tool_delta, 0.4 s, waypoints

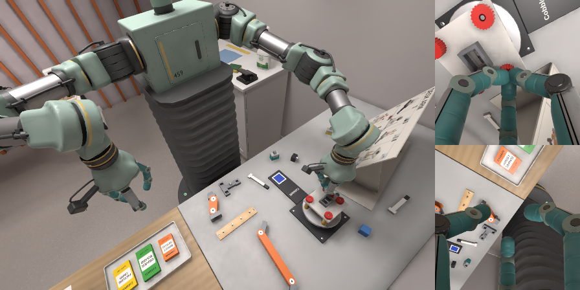R -260 411 241, 0 100 0, -56 0 83, 44, tips 0 -30 146, 26 15 146, -26 15 146. L 274 599 337, 0 100 0, -57 0 82, 0, tips 0 9 145, 5 -2 144, -6 -2 144. Base. Camera 725, -10 72 69, 99 14 0

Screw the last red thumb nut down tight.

R499499500500501500501t500499500i500500500m500500500 L499500504500500627500t500493496i491504495m510504495 B500500500
